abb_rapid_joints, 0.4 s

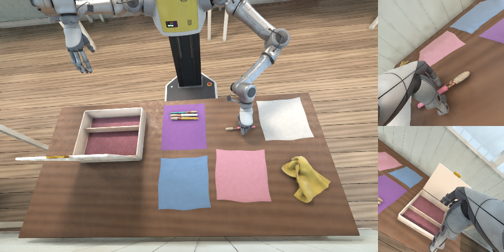R joints 44 92 -6 111 -91 90 -147, 497 -383 415, 0 0 -100, 100 0 0, 104, tips 9 -10 133, 25 112 135, 7 113 135, -11 113 131. L joints 40 58 -59 101 31 -57 65, 683 322 5, 0 0 -100, -100 -4 0, 13, tips 16 -30 123, 18 -72 124, 7 -47 80, -11 -43 71. Torso joints 709. Base. Camera 1143 103 999, -44 -7 -89, 1 100 -9
T_ROB_R: MoveAbsJ [44.3,92.2,-6.3,110.5,-91.3,90.1,-147.3], vmax, fine, tool0;
T_ROB_R: g_MoveTo 103.7;
T_ROB_R: Set_thumb [8.8,-9.9,133.1];
T_ROB_R: Set_index [24.9,112.2,134.9];
T_ROB_R: Set_middle [6.5,112.7,135.4];
T_ROB_R: Set_ring [-11.4,113.1,131.4];
T_ROB_L: MoveAbsJ [39.8,58.1,-58.9,101.3,31.2,-57.3,64.5], vmax, fine, tool0;
T_ROB_L: g_MoveTo 13.3;
T_ROB_L: Set_thumb [16.2,-30.0,122.6];
T_ROB_L: Set_index [18.0,-71.9,124.0];
T_ROB_L: Set_middle [7.1,-47.0,79.9];
T_ROB_L: Set_ring [-10.7,-43.3,71.0];
Set_torso [709.3];
Set_base [0.0,0.0,0.0];

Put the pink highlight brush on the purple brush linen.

T_ROB_L: MoveAbsJ [39.7,58.0,-58.9,101.1,31.0,-57.2,64.5], vmax, fine, tool0;
T_ROB_L: g_MoveTo 5.3;
T_ROB_L: Set_thumb [17.2,-36.0,122.6];
T_ROB_L: Set_index [18.0,-66.9,123.8];
T_ROB_L: Set_middle [7.0,-47.0,80.0];
T_ROB_L: Set_ring [-10.7,-43.6,70.4];
Set_base [0.1,0.3,0.0];
